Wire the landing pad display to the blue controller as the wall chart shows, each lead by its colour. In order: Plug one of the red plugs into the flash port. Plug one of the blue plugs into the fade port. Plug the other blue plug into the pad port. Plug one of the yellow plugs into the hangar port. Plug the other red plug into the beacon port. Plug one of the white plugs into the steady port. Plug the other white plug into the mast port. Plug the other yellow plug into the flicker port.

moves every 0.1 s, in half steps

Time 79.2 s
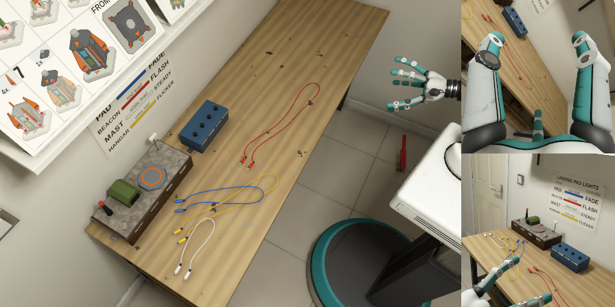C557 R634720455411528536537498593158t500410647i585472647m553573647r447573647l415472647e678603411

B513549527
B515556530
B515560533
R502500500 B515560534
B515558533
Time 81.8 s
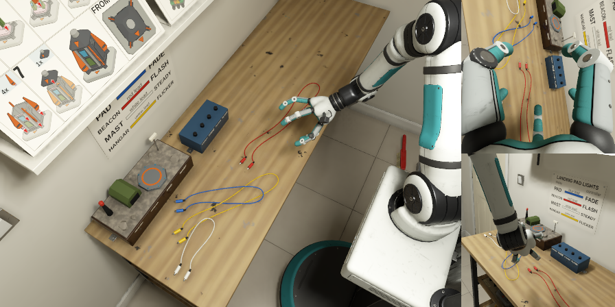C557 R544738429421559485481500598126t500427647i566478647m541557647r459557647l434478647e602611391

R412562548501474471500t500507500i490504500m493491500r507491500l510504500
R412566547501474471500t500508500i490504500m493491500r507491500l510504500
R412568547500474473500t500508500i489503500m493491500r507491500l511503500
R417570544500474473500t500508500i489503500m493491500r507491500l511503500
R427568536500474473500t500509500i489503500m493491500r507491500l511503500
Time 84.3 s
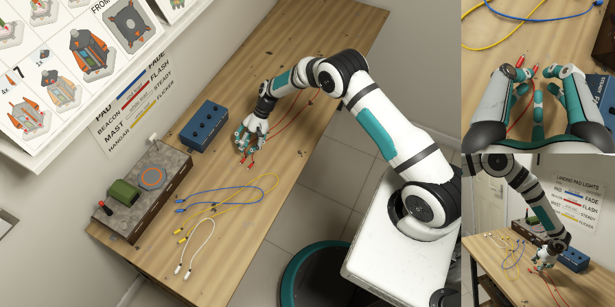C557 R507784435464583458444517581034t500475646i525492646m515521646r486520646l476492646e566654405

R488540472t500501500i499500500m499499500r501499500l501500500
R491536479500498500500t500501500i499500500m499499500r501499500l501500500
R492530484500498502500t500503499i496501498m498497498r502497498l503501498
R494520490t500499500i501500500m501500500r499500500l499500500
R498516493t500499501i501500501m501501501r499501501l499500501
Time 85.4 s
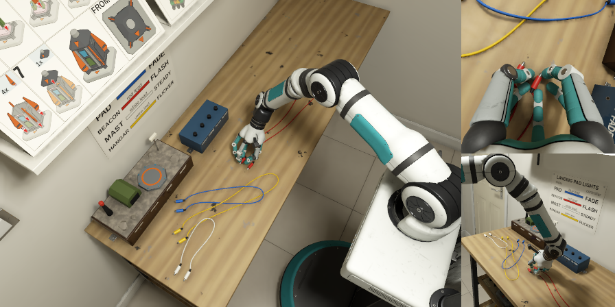C557 R504793431464583456443518580031t500476647i523492646m514519646r487519646l478493646e563662405

Rt500504500i497501500m498498500r501498500l502501501
R502502500t500507500i494502500m496495500r503495500l505502501
R504506501t500510500i491503500m494492500r505492500l508503500
R504506501t500506500i490503500m494491500r506492500l507503500
R504506501t500506500i495502500m497496500r499500500
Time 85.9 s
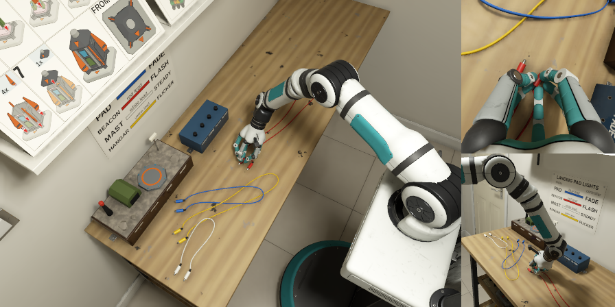C557 R504794432464583456443518580014t500485647i515495647m509513647r492513647l485493647e563663405

R504506501t500502500i497501500m498498500r499499500l502503500
R504506501t500505498i495502497m497496497r502494498l504504498
R502506500t500505497i494502496m496494496r502492497l505505497
R502506500t500505497
R502508499i495502497m496496497
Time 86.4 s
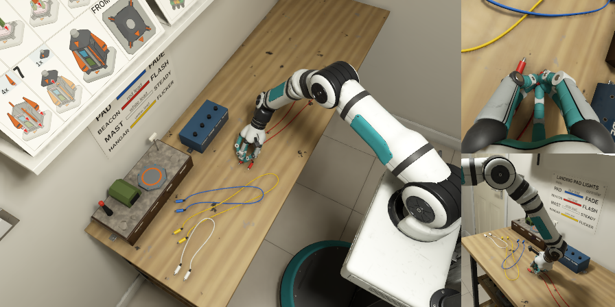C557 R505795432464583456443518580008t500488646i512496646m508509646r495511646l489493646e563664405

Rr501494498
R502508499i495502498
hold
hold
R502504499
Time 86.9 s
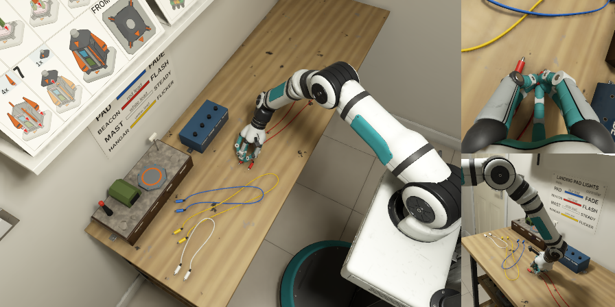C557 R505795432464582456443518580007t500488646i512496646m508509646r495511646l490493646e563665405

R502498499
R502490499
R502478499
R502468499
R502464499
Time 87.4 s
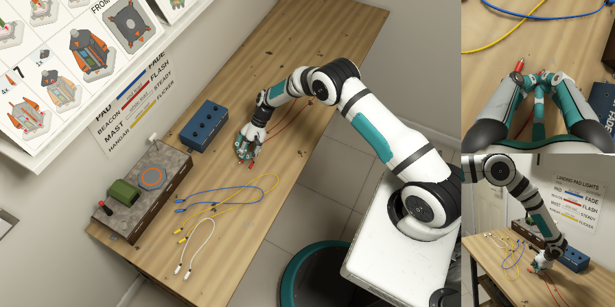C557 R505791432464583456443518580008t500489646i511496646m507509646r494512647l489494646e564661405

R502466499
R500470498
R500478500
hold
R502496499
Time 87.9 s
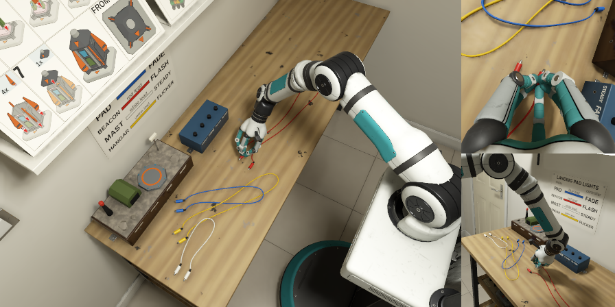C557 R505785432464583456443518580008t500489646i511496646m507509646r494512647l489494646e564656404

hold
hold
hold
R501486504500512500500
R502472511500524500500
R500466525500538500500
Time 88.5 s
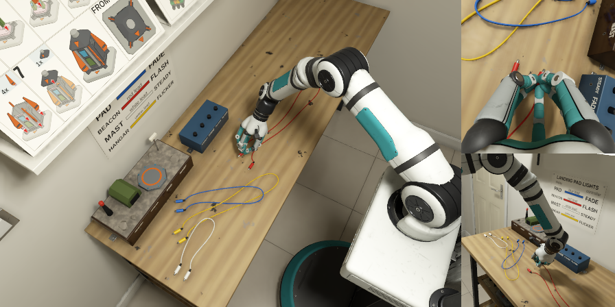C557 R505782434461583459450518585008t500489646i511496646m507509646r494512647l489494646e565652404

R499470539500548500500
R499476547500554498500
R497484553500554498500
R494490556502554500500
R494494556502554500500
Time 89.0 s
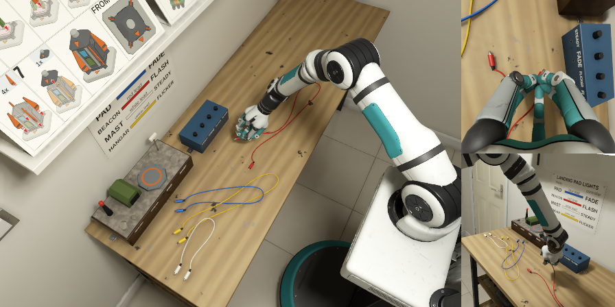C557 R503777449446583485501518598008t500489646i511496646m507509646r494512647l489494646e569645404

R494496558500554500500
R492502560500554500500
R488508559502554500500
R484512556502554500500
R482520549500550500500
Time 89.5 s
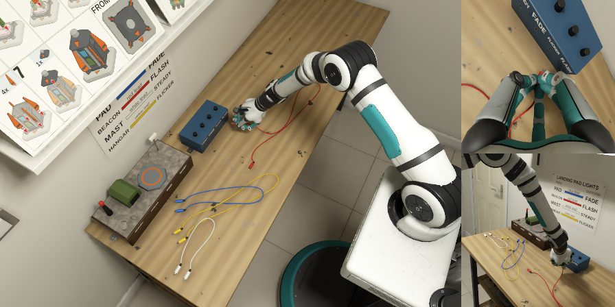C557 R500779465445583510544518588008t500489646i511496646m507509646r494512647l489494646e568647404

R479524542500544498500
R480524530502536499500
R483522519502526500500
R490514508
hold
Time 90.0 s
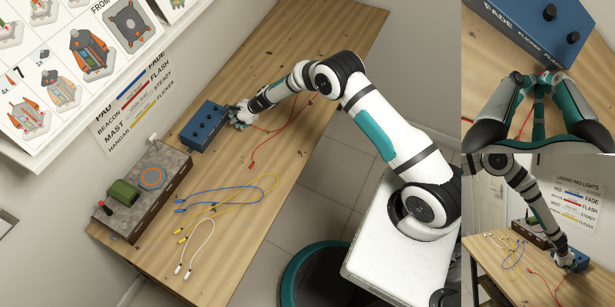C557 R496785473451583525567518572008t500489646i511496646m507509646r494512647l489494646e564654403

R500498498502500500500
hold
hold
R495500503501500502500
R490500506503500505500
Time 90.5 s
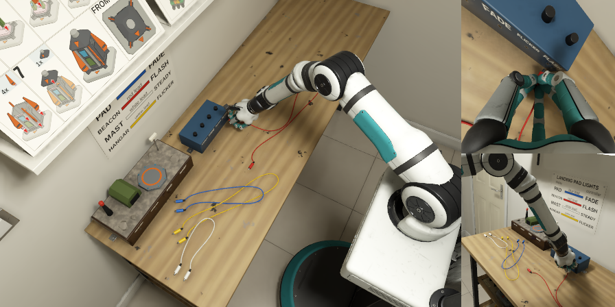C557 R495785474450582526567518572008t500489646i511496646m507509646r494512647l489494646e563654403

R488500507
R488498505
R491496504501500502500
R493496504503500505500
R496498501504500509500
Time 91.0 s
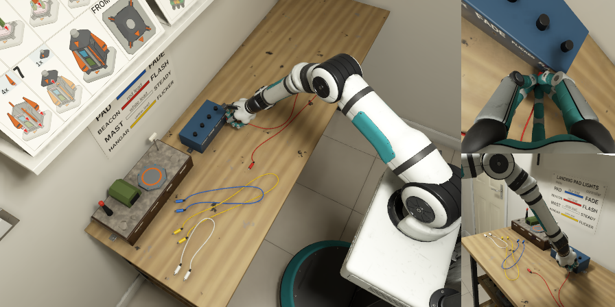C557 R492785475447580528566519572008t500489646i511496645m507509645r494512647l488494646e563657403

R498498500507502514500
R500498498508502516500
R500500498512502519500
R500500498513502522500
R500500500516504527500r503493496
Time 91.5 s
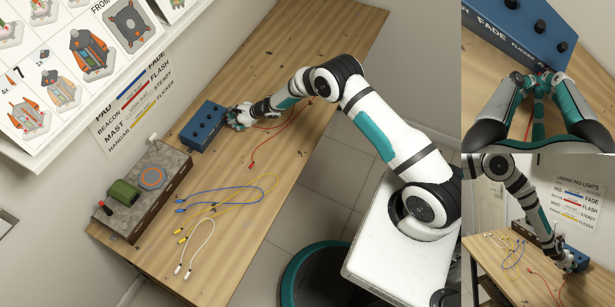C557 R492785475436568535564523573008t500489646i510497645m506509645r493512647l488494646e564658404

R500500500516504529500
R502500500516504527500
R502500500516504527500
R500498500513502522500
hold
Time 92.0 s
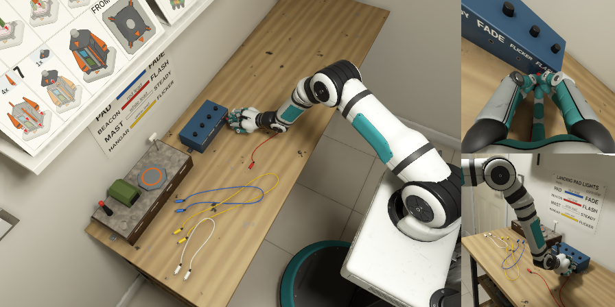C557 R493786475425549545562527574008t500489646i510497645m506509645r493512647l487494647e565665407

R498494501503500505500
hold
hold
R495496503t500506497i492503496m495493496r505490494l510505494
Rt500507496i491503494m494492494r506488493l512506493
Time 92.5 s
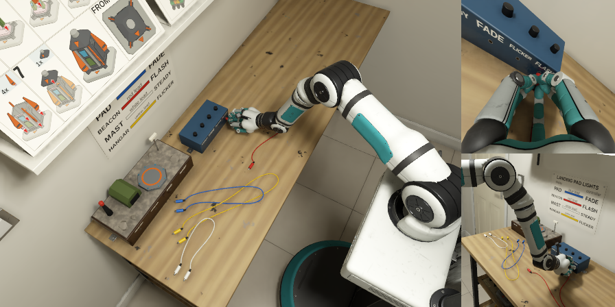C557 R493786475425548545561527574007t500490646i510497645m506509645r493512647l487494647e565665407

R493494504t500507496
R488494505r506488493
R486494507
R484494508
R484494508
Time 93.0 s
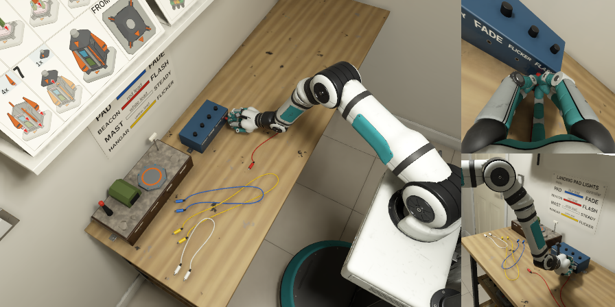C557 R492786476425548545561527574005t500490645i509497645m505508644r494512646l488494646e565666407

R484494508
R488494505
hold
hold
R498494501t500503498i495502497m497495497r504491495l508505495
R505494497t500491500i507498500m505506500r496502498l496501498
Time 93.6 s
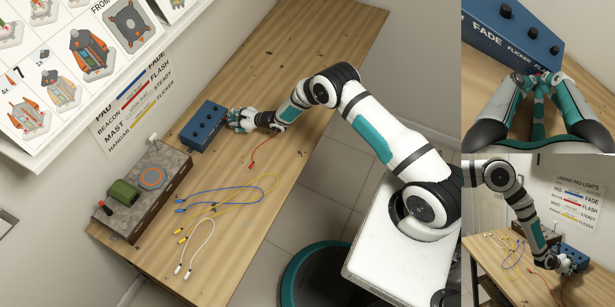C557 R491786476425548545562527574005t500490645i509497645m505508644r494511646l488494646e565666407

R508496494t500481501i521493502m514518502r487514500l482496500
R510498492t500478501i525492502m515521502r484518500l477495500
R515498491t500481501m512517502r484519501l480495501
R515494491r486516501l489497501
R512490493500500498500r490511501l496499501
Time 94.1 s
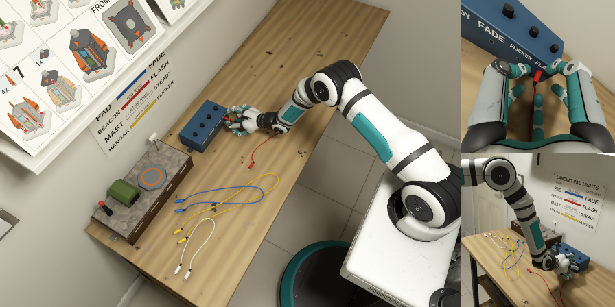C557 R494785474424547545561527574057t500464646i534489647m521529646r478531646l465489646e565664407

R513486489499500496500t500498500
R515472479498496493500r501499501
R513460462498490493500r504495500
R498450434497482489500r505494500
R482450405497478485500
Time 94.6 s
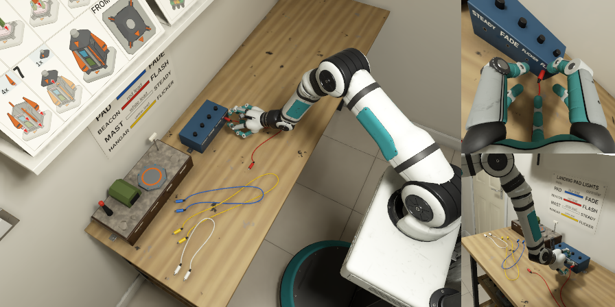C557 R496777465425553539558525578060t500463646i536488647m522530647r476532646l464488647e566652404

R465458391497478485500
R456468386496478485500
R451476389496476485500
R448482391497476487500
R447488390497478487500
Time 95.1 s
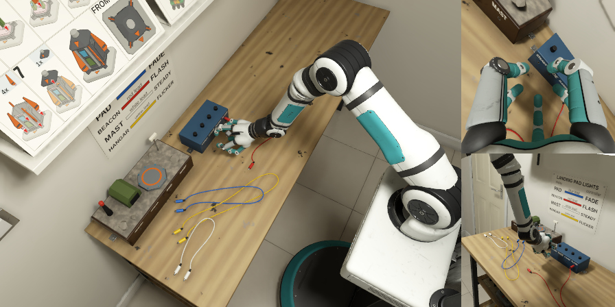C557 R484770435427564522543520588059t500463646i536488647m522530647r478530646l464488647e558636391

R444492392497480485500
R442496393496478485500
R440500393495478486500
R441506395497478487500
R440512399497478485500
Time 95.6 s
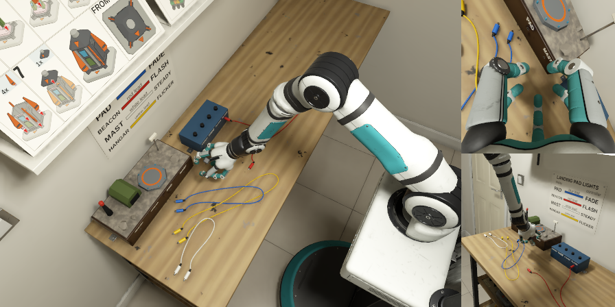C557 R469770409433574507530518594059t500463646i536488647m522530647r478530646l464488647e548633376

R444520408496478485500
R451526424497480487500
R465530448496484491500
R480528472498488493500
R494516490
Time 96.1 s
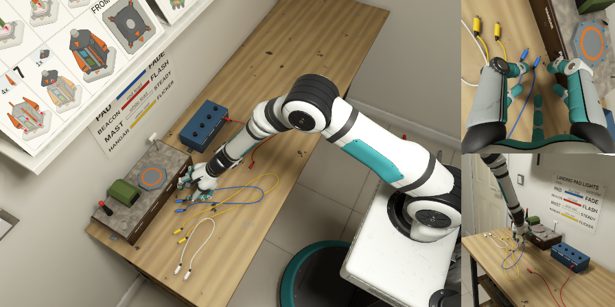C557 R456777388442581494515517597059t500463646i536488647m522530647r478530646l464488647e539639368

hold
R502496500
hold
R500500500t500501500i498501500m499499500r501499500l502501500
R490506500t500505500i495502500m497496500r503496500l506502500
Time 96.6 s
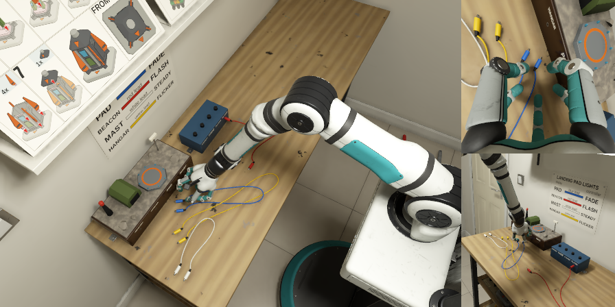C557 R455779388443582493513517598058t500463646i536488647m522530647r478530646l464489647e539640368

R480514497500498500500t500508500i492503500m495493500r505494500l509503500
R474520496t500510500i490503500m494491500r506492500l510503500
R474520496500498502500t500504500i495502500m497496500r504495500l506502500
R476522496t500504500i495502500m497496500r503496500l505502500
R478522499500500502500t500501500i498501499m499499499r501499499l502501499
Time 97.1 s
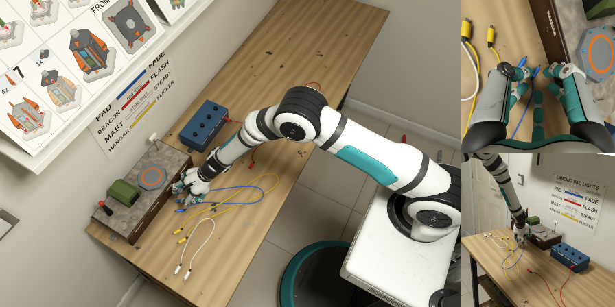C557 R449783387443581492512518598039t500472646i526492647m516522647r484523647l474492647e535648368

R480524499500500502500t500504498i493502497m496494497r503495497l507502497
R484526498t500501500i498500500m499499500r500499500l501500500
R488524497500498502500i500499500r499501500l501500500
R492520498t500502500i497501499m498498499r502498500l503501499
R496514499t500504499i495502498m497496498r503496499l505502498
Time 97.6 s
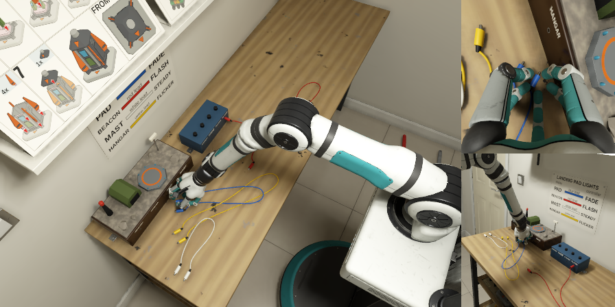C557 R444791386442581491511518598034t500474646i523492646m514520646r485521646l478493646e533656368

R498510500t500501501i501500501m500500501r500500501l499499501
Rt500501500i500500501m500499500r499500500l501500500
R502500500t500499501i503499502m502502502r499501502l496499502
hold
Rm501502501r500501501l497499501
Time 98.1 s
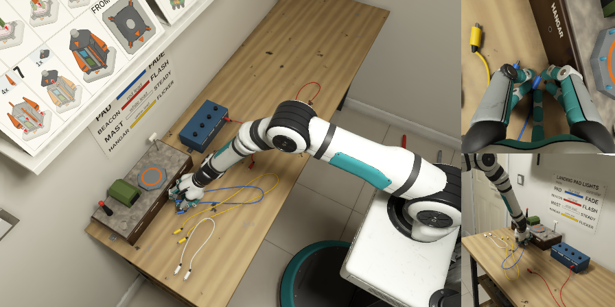C557 R443793386442581491511518598030t500476647i522493647m514518647r486518646l479493646e532658368

hold
hold
hold
R504502501t500502500i498501500m499498500r500499500l501500500
R506504501t500506500i495502500m497495500r503496500l505502500
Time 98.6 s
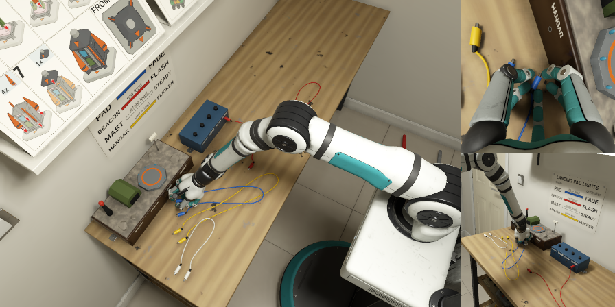C557 R443793386442581491511518598030t500476647i522493647m514519647r487518646l479493646e532658368

R508506502t500509500i492503500m495493500r504494501l507503501
R508506500t500510500i490503500m493491500r505492501l509504501
R506506499t500506499i494502499m496495499r498501500l498501500
R506508501t500501499i498500499m499498499r499497499l501502499
R506508501t500502498i496501497m497496497r501494497l504504497
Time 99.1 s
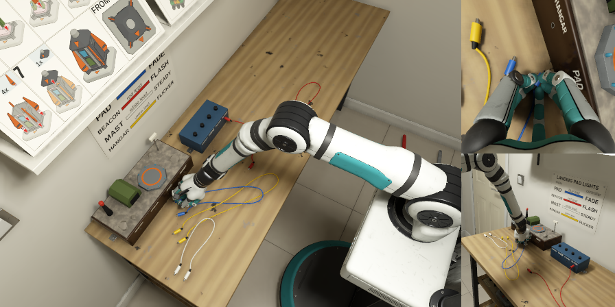C557 R444794386442581491511518598012t500487646i513496646m508511647r493514645l487493646e532659368

Rt500504498i494502497m496495497r502493498l506505498
R506506499
R506506499
hold
hold
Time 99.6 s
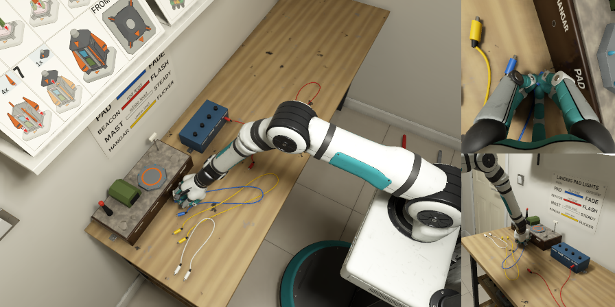C557 R444795386441581491511518598008t500488646i511496646m507509646r495512645l490494645e532659368

R506508499
R506506499
R506500499
R506494499
R506482501
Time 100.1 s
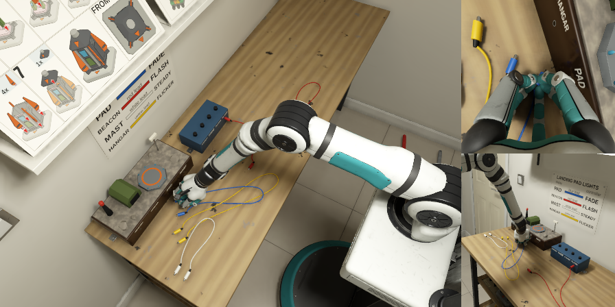C557 R445794386442581491511518598008t500488646i511496645m507509646r494512646l489494646e533659368

R504472501r501494498
R502466500
R502466499
R502466500
R504472501
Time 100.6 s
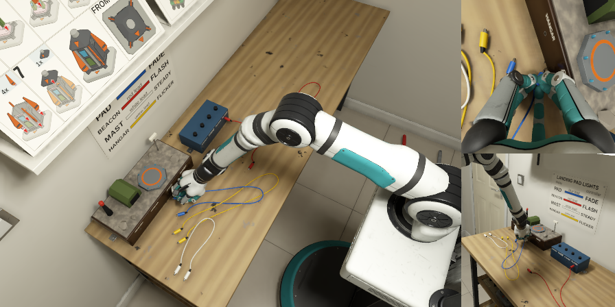C557 R444786386442581491511518598008t500488646i510496645m507509646r494512646l489494646e534652368

R504482501
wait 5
R504498501
hold
hold
hold
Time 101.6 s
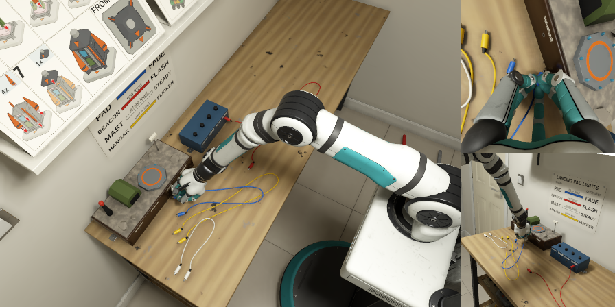C557 R445785386442581491511518598008t500488646i510496645m507509646r494512647l489494646e535650368

R512478511498506501500
R522460526495512503500
R543456552495520503500
R560462574493522502500
R569470587493524502500
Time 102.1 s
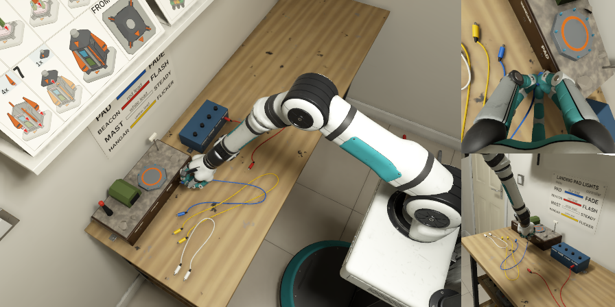C557 R454775400439579497525523594008t500488646i510496645m507509646r494512647l489494646e540642372

R570480591493522502500
R568488593493522502500
R566494592493522502500
R566500594493522502500
R563506596493522502500
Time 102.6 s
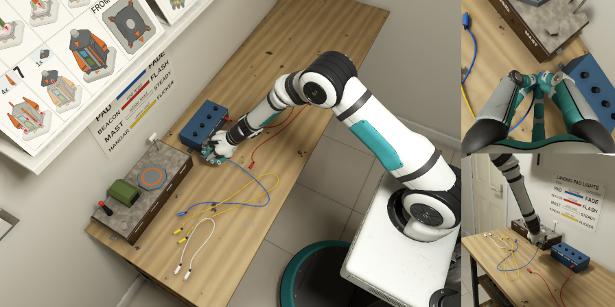C557 R472774425437578505543530585008t500488646i510496645m507509646r494512647l489494646e551638385

R561512595495522503500
R555518594495524503500
R544526589493522502500
R530534577493520502500
R513536555498516501500
